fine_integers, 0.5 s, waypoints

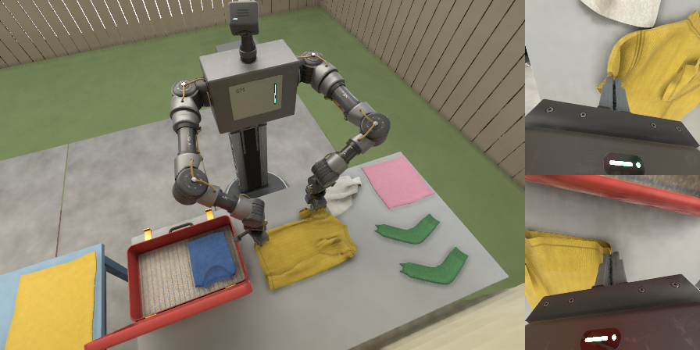R 535 -153 39, 0 0 -100, -92 -40 0, 4. L 482 139 71, 2 -1 -100, 100 0 2, 2. Base. Camera 948 -234 1146, -55 16 -82, 32 95 -3
53473,-15305,3862,26209,-17236,1,377,48178,13879,7085,22062,22150,108,240,0,0,0

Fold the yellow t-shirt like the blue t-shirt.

55056,-15317,4505,25049,-18872,-27,637,52668,13803,8743,21862,21906,612,0,2,0,2
